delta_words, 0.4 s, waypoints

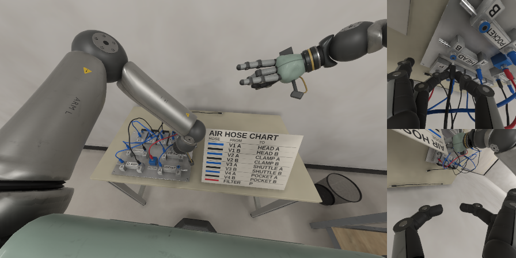R 196 242 410, -74 62 27, -66 -57 -49, 30, tips 0 -25 129, 23 103 129, 0 23 131, -23 103 129. L -68 586 371, -19 88 45, -91 2 -41, 6, tips 0 14 144, 23 -78 145, 0 -10 146, -23 -86 142. Base. Head 6 49. Camera 1556, 0 76 65, 100 0 0

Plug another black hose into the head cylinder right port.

R right 0t500499500i500499501m500500500r500501499 L left 1 down 9 away 1 tipaway 2 tipright 2 close 6t500485493i500500500m500523487r500499500 B500500500 E500499
